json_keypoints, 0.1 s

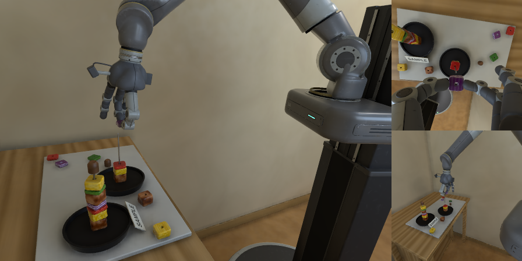R 667 -5 203, 15 3 -99, 42 -90 4, 27, tips 0 -28 157, 30 94 176, 0 23 160, -30 94 176. Base. Camera 548 671 443, -13 -93 -35, -99 11 7
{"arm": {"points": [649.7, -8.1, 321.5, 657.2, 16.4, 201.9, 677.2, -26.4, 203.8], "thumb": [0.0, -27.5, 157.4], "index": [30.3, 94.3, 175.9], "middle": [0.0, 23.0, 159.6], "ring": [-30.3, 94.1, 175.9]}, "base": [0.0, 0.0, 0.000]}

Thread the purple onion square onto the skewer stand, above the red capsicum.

{"arm": {"points": [656.4, -5.5, 319.9, 666.9, 12.3, 200.6, 680.8, -17.3, 201.9], "thumb": [0.0, -23.0, 155.6], "index": [30.3, 94.4, 175.8], "middle": [0.0, 16.6, 157.0], "ring": [-30.3, 94.0, 175.9]}, "base": [0.2, 0.0, 0.000]}
